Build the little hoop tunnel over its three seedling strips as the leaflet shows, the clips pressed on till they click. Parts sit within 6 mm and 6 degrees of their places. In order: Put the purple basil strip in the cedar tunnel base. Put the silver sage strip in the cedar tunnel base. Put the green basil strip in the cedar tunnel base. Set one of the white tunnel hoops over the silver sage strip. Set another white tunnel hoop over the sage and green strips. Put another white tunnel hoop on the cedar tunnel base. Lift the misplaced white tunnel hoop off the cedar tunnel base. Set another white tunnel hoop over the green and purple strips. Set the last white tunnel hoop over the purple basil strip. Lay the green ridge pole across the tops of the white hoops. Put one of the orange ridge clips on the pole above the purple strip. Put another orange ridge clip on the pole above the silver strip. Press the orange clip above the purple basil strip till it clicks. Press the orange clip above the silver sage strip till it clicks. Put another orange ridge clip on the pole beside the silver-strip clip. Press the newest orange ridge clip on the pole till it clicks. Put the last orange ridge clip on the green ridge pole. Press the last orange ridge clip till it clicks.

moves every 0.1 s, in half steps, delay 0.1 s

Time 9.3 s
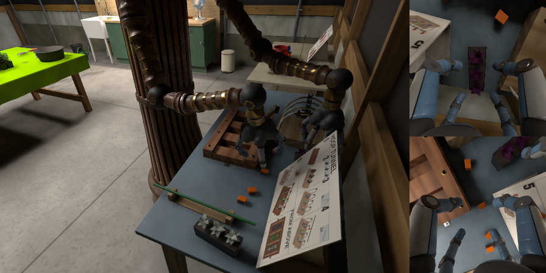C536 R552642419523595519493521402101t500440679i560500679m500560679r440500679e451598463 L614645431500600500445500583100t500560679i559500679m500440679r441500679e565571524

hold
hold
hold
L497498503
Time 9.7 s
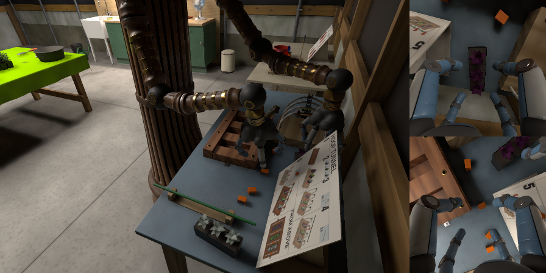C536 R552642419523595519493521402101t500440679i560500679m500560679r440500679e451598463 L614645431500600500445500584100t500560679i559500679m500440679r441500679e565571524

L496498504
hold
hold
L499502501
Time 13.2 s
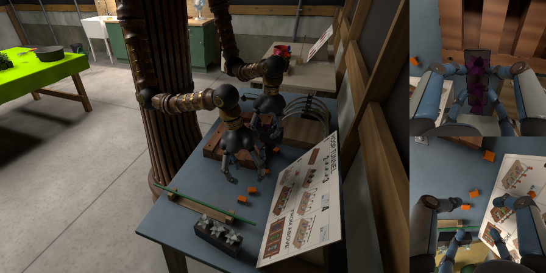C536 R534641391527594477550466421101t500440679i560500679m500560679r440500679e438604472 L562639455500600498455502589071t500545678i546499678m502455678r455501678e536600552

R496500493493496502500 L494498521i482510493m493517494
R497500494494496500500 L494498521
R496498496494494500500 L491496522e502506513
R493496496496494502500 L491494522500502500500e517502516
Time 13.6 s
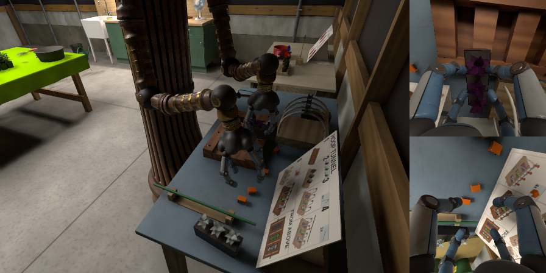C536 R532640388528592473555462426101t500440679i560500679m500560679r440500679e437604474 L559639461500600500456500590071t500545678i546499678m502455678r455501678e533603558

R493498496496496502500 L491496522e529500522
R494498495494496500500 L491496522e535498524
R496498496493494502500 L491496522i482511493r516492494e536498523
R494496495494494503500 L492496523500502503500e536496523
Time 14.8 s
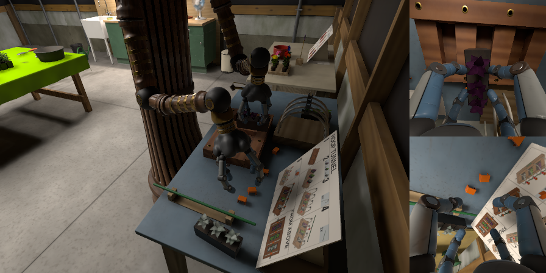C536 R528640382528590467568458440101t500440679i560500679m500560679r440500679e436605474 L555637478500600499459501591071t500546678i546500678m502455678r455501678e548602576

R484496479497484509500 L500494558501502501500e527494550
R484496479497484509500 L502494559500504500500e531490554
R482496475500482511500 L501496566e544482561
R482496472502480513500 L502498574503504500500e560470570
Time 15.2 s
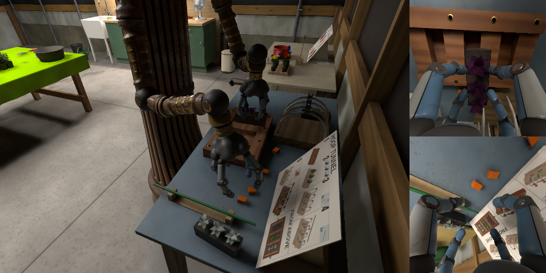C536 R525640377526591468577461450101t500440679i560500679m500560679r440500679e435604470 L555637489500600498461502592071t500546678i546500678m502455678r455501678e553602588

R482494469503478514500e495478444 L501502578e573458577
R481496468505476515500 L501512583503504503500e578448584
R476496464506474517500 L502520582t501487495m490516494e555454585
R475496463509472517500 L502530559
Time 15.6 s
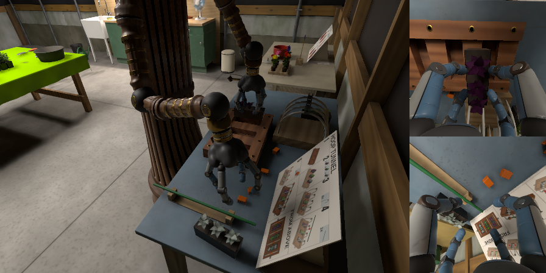C536 R521640370521594475588470463101t500440679i560500679m500560679r440500679e434599460 L555638505501600499463501593071t500546678i546500678m502455678r455501678e567593607

R475496460512472517500 L501534531501502501500
R475498457513472515500 L500522511
R473498456513470515500 L500506503
R470500456513470515500
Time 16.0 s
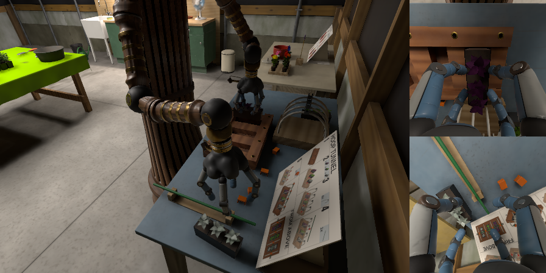C536 R515640361512598488598486484101t500440679i560500679m500560679r440500679e435589442 L555645514500600500464500593071t500546678i546500678m501455678r455501678e571589616

R470500456512470514500
R470506456510470512500 Lm489516494r516490495
R470512456509470511500
R476520464504472507500
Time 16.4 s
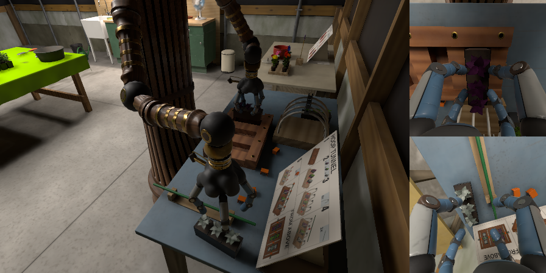C536 R509641352504600498600496504101t500440679i560500679m500560679r440500679e437581432 L555645514500600500464500593071t500546678i546500678m501455678r455501678e570589616

R484524476500478506500
R491518492
hold
R499498504499500499500
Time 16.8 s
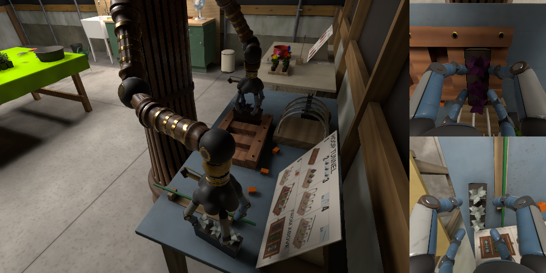C536 R505646346500600501598500519101t500440679i560500679m500560679r440500679e438576426 L555645514500600500464500593071t500546678i546499678m501455678r455501678e570589616

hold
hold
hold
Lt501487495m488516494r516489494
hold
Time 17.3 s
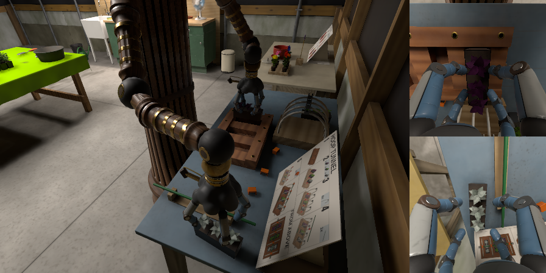C536 R505646346500600500598500519101t500440679i560500679m500560679r440500679e438577427 L555645514500600500464500593071t500546678i546499678m501455678r455501678e570589616

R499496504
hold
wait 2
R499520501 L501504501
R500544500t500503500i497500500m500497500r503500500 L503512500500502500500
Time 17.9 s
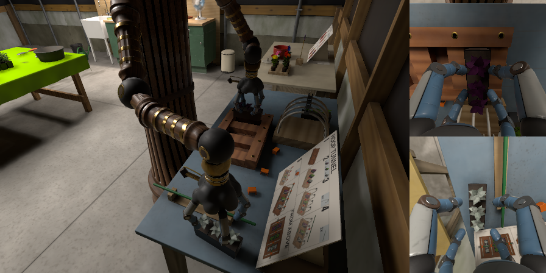C536 R505646346500600500598500519101t500440679i560500679m500560679r440500679e437577427 L555645514500600500464500593071t500546678i546499678m501455678r455501678e570589616

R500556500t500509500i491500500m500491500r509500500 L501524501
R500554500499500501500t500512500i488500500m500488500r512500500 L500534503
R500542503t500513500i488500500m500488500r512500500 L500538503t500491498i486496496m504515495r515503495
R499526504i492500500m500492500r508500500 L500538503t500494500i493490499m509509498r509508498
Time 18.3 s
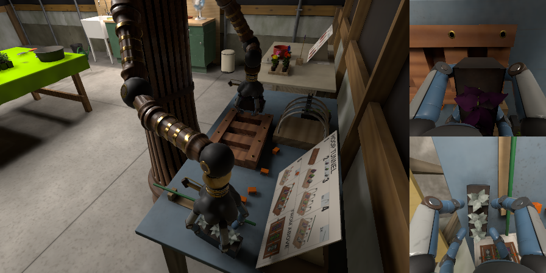C536 R505658346499600501598501520082t500450679i551500679m500551679r449500679e441577428 L555651514500600500465500594047t500534674i531510672m491468673r468491673e570589617

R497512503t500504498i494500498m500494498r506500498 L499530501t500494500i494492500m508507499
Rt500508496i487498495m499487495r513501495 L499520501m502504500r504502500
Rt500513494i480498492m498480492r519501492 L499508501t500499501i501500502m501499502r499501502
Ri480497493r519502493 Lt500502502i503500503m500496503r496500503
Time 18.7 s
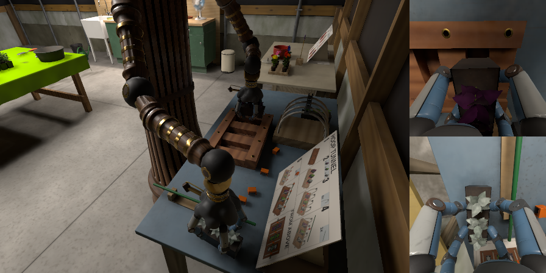C536 R505661346499600500598501519074t500454678i547502678m501547678r454499678e441577428 L556657514500600500465500594035t500529674i526500673m500474672r474499672e570589617

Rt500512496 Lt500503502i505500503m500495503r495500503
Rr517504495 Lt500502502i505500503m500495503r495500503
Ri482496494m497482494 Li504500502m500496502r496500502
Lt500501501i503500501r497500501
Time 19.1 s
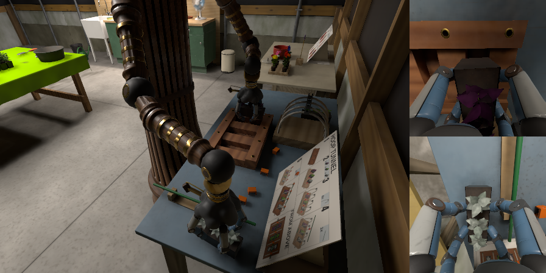C536 R505661346499600500598501520071t500455677i546502678m502545678r456498677e441577428 L556658514500600500465500594043t500532677i530500676m500469676r469500676e570589617

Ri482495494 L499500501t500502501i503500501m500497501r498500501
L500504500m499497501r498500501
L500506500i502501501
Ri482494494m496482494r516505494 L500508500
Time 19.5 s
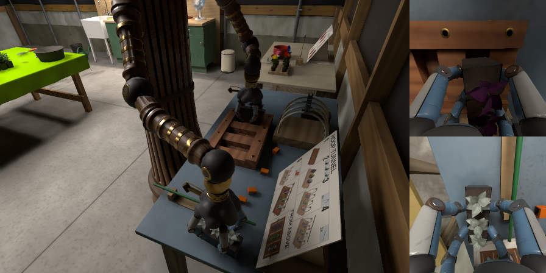C536 R505661346499600500598501520071t500455677i546502678m502545678r456498678e441577428 L556658514500600500465500594049t500534678i534499678m501466678r465500678e570589617

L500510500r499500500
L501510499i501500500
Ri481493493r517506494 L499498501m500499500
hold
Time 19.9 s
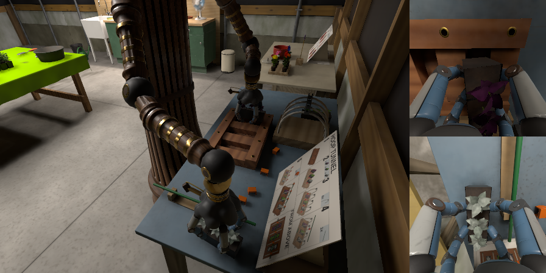C536 R505661346499600500598501519071t500455678i546502678m502545678r456498678e441577428 L556660513500600500465500594050t500535678i535500678m500465678r464500678e570589616

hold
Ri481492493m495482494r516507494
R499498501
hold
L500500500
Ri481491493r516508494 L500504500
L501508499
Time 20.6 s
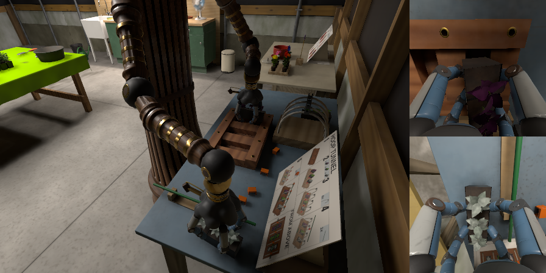C536 R505661346499600500598501519071t500455678i546501678m502545678r456499678e441577428 L556660513500600500465500594052t500535678i536499678m501464678r464500678e570589617

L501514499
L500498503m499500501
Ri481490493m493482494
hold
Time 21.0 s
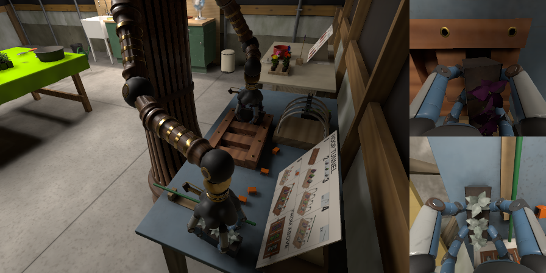C536 R505661346499600500598501519071t500455678i546501678m502545678r456499678e441577428 L556659513500600501465499594052t500535678i536499678m501464678r464500678e570589616

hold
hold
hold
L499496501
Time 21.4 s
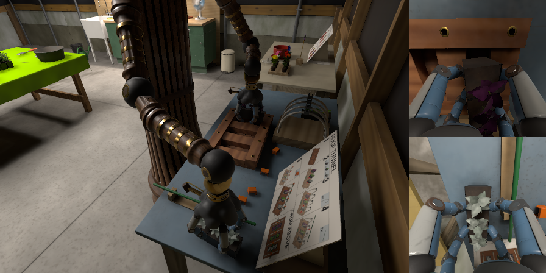C536 R505661346499600500598501519071t500455678i546501678m502545678r456499678e441577428 L556659513500600500465500594052t500535678i536499678m501464679r464500678e570589617

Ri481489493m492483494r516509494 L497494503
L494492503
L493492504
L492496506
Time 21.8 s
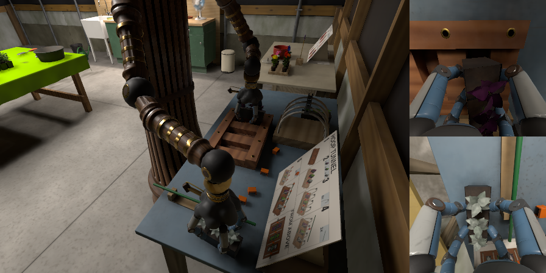C536 R505661346499600500598501519071t500454678i546501678m502545678r456499678e441577428 L555659513500600500465500594052t500535678i536499678m501463679r464500678e570589617

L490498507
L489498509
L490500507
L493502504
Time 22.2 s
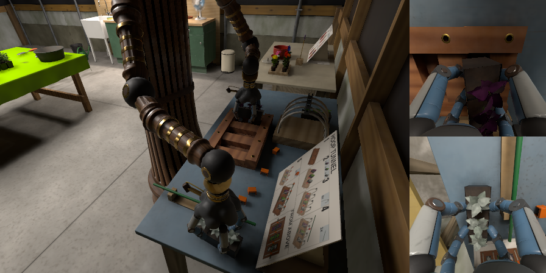C536 R505661346499600500598501519071t500454678i546501678m502545678r456499678e441577428 L553658515500600500465500594052t500535678i536499678m501463679r464500678e570589618

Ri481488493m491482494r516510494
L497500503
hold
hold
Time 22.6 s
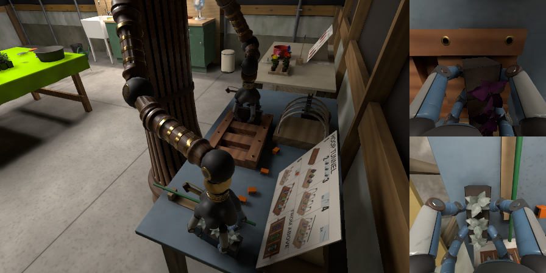C536 R505661346499600500598501519071t500454678i546501678m502545678r456499678e441577428 L552659515500600500465500594052t500535678i536499678m501463679r464500678e570589618

hold
L501498501
Rt501512496m490483494r516511494 Lm500501500
Lt500501500i501500500m500499500r499500500
L499496501t500502500i502500500m500498500r498500500
Lt500503500i503500500m500497500r497500500
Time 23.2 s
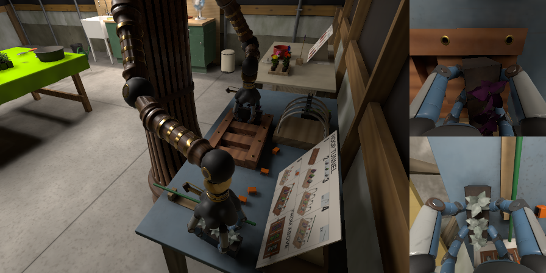C536 R505661346499600500598501519071t500454678i546501678m502545678r455499678e441577428 L553659515500600500465500594053t500535678i536499678m501463679r464500678e570589618

Lt500504500i504500500m500497500r496500500
Lt500508500i507501500m499494499r492500500
Rt501512496m489482493 Lt500507500i508501500m499494499r492500500
Lt500506500i507501500m498495499r493500500
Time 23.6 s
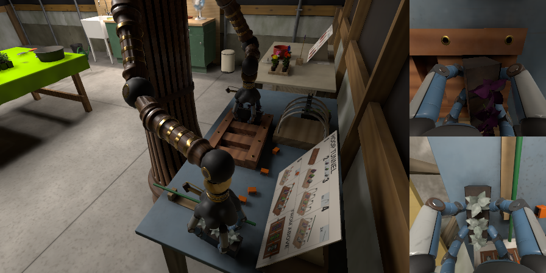C536 R505661346499600500598501519071t500454678i546501678m502545678r455499678e441577428 L553659515500600500465500594063t500540679i541499678m501458679r459500678e570589618

Lt500505500i507501500m498496499r494499500
hold
Lt500504500m499497499r496499500
Lt500502500i501500500m499498500
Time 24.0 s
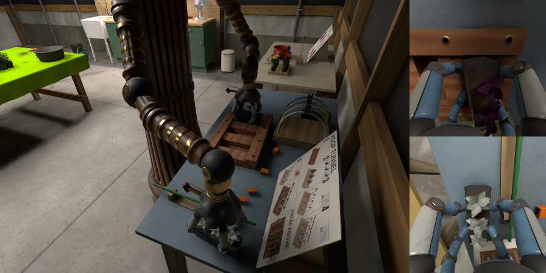C536 R505661346499600500598501519071t500454678i546501678m501545678r455499678e441577428 L553659515500600500465500594077t500548679i550500679m500452678r451500678e570589618

Lt500495499i493500499m500506499r506500499
Lt500489497i485500496m500515496r515500496
Rt501512496m488482493r517512493 Lt500484495i478500493m500522493r522500493
Lt500487496i481501494m499519494r519499494
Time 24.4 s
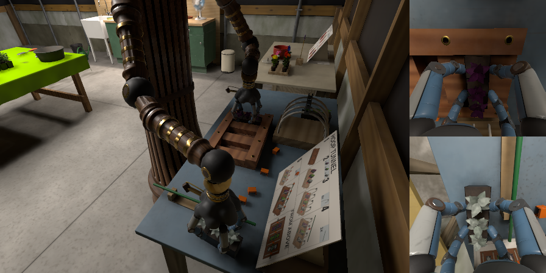C536 R505661346499600500598501519071t500454678i546501678m501545678r455499678e441577428 L553659515500600500465500594074t500547678i548500678m500453678r452500678e570589618

Lt500492498i488502497m499512497r511498497
Lt500498499i497502499m499503499r503499499
Lt500501500i501501500m499499500r499499500
Lt500502500i502501500m499498500r498499500
Lt500502500i502501500m499498500r498499500
hold
Lt500502500i502501500m499497500r497499500
Li502501500r497499500
Lr498499500
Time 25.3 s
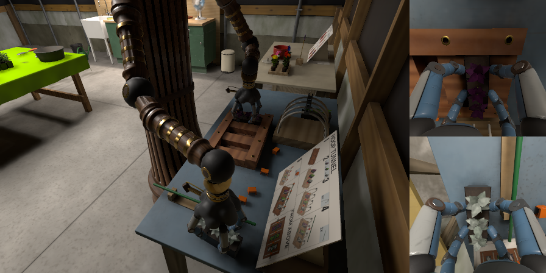C536 R505661346499600500598501519071t500454678i546501678m501545678r455499678e441577428 L553659515500600500465500594077t500549678i549498678m501452678r451502678e570589618

Lr500499500
Lt500501500m499499500r500499500
Lt500502501i501501501m499498501r499499501
hold
Lt500503501i503501501m500497501r497500501
Lt500502500m500497500
Li502500500
hold
R499496501 L500498503t500502500i502500500m500498500r498500500
R499480504 L500484503t500507500i506500500m500494500r494500500
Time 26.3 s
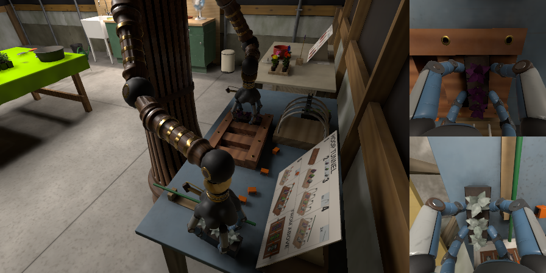C536 R505661346499600500598501519071t500454678i546501678m501545678r455499678e441577428 L553659515500600500465500594088t500553679i554500679m500446679r447500679e570589618

R500460508 L500466503500502500500t500506500r494500500
R504438525500498500500 L503442506496510499500
R508424546 L509424511491520495500
R515432575500496500500 L521422525487526488500e537458540
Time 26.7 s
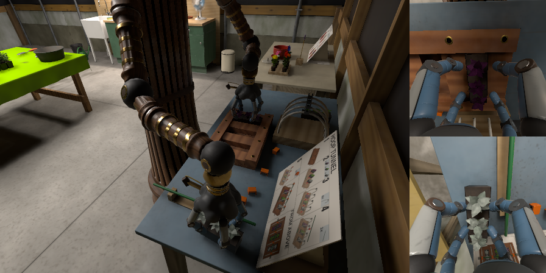C536 R505653348500600500598500520072t500454678i546501678m501545678r455499678e439579429 L553652515500600499468501595099t500559679i559500679m500441679r441500679e572587619

R520448596501496501500 L534432537483526484500e537446563
R524468608501494501500t501512496 L542450545482526481500
R525480611 L550466549485526478500
R525488611501496501500 L551480551488524478500
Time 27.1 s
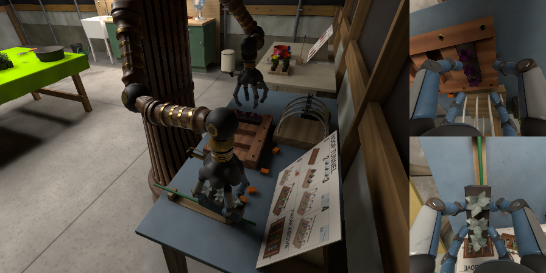C536 R509642366500600499597500523072t500454678i546501678m501545678r455499678e435588439 L560637521511598486488515598100t500560679i559500679m500440679r441500679e580576631

R523492610504494501500 L553492552492524476500
R523494612504494501500 L555500555498526473500
R523494612501494501500 L560504556504528476500
R523492610501494501500e503524549 L564508555511528480500
